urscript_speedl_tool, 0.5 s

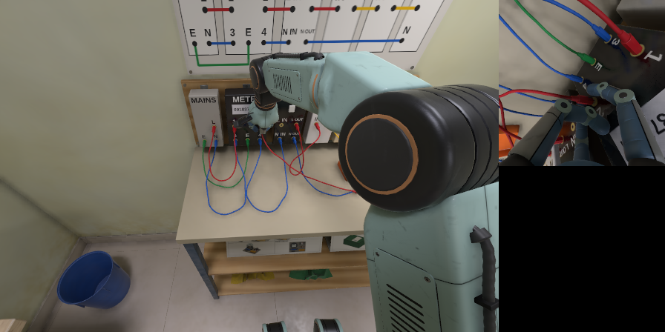R 39 407 566, -2 92 40, -6 -40 92, 28, tips 0 28 101, 15 9 145, -18 10 146. Base. Camera 535, 0 72 70, 100 0 0

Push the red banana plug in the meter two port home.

speedl(in_tool([0.001, -0.030, -0.027, 0.00, -0.01, 0.02]), a=5)
rq_move(204)
set_thumb([0.000, 0.000, 0.004])
set_index([0.000, 0.000, 0.000])
set_middle([0.003, 0.000, 0.001])
set_base([0.000, 0.000, 0.000])
